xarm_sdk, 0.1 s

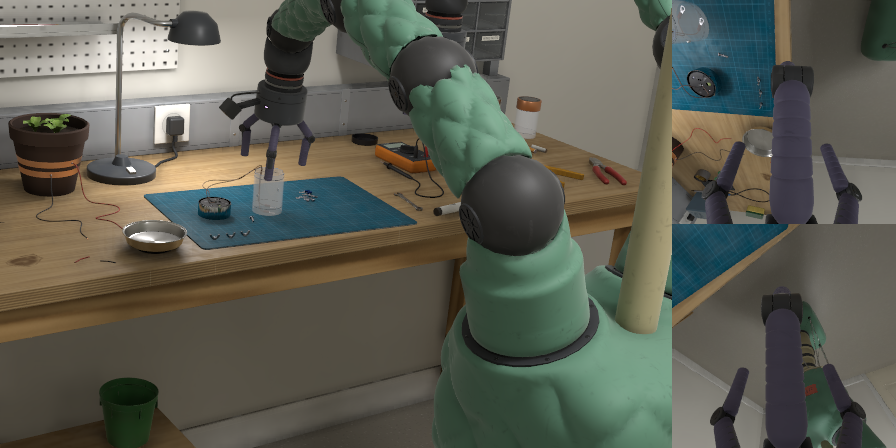R 615 -176 255, 0 0 -100, 0 -100 0, 102. L 707 88 155, 13 1 -99, -91 -41 -12, 102. Camera -836 1050 719, 76 -55 -34, -56 -83 8
right.set_servo_cartesian([614.7, -175.7, 255.1, -180.0, 0.1, 0.0])
right.set_gripper_position(849)
left.set_servo_cartesian([707.2, 88.4, 154.7, -173.3, -2.7, -66.2])
left.set_gripper_position(850)

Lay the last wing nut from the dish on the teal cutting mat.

right.set_servo_cartesian([615.2, -175.8, 254.8, -180.0, 0.1, 0.0])
left.set_servo_cartesian([703.8, 88.4, 159.3, -173.7, -2.4, -66.1])
